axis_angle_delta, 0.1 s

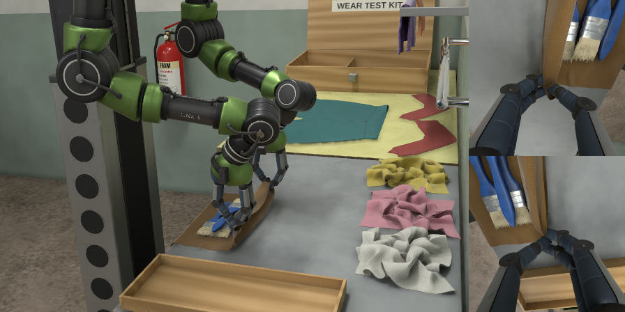R 250 -145 863, 0 0 -100, 100 -9 0, 0, tips 0 -4 145, 12 6 148, -12 0 145. L 260 99 855, 0 0 -100, -100 1 0, 0, tips 0 6 146, 12 -4 147, -12 -6 147. Base. Camera 628 -1185 1405, -32 89 -34, 95 32 -5

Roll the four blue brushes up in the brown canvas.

right position: 2.9 0.0 -0.7; rotation: -0.01 0.03 1.00 2.3; thumb: 0.0 2.2 -1.3; index: 0.0 -2.2 -1.1; middle: 0.0 -1.5 -0.8
left position: 2.0 0.0 -0.5; rotation: 0.61 -0.60 -0.51 0.1; thumb: 0.0 -2.4 -1.4; index: 0.0 1.8 -1.0; middle: 0.0 1.9 -1.0
base: 0.0 0.0 0.0
